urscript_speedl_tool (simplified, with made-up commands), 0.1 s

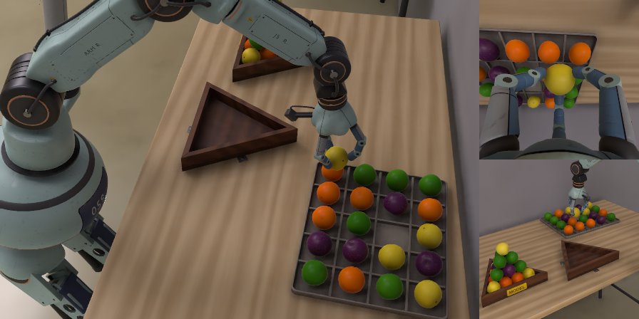R 214 981 1019, 15 99 -2, 64 -8 76, 47, tips 0 -31 146, 28 16 146, -27 15 146. Base. Camera 1113, 0 70 71, 100 0 0

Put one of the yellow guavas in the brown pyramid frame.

speedl(in_tool([0.218, 0.033, -0.077, 0.04, 0.08, 0.01]), a=5)
rq_move(198)
set_thumb([0.000, 0.000, 0.000])
set_index([0.000, 0.000, 0.000])
set_middle([0.000, 0.000, 0.000])
set_base([0.000, 0.000, 0.00])
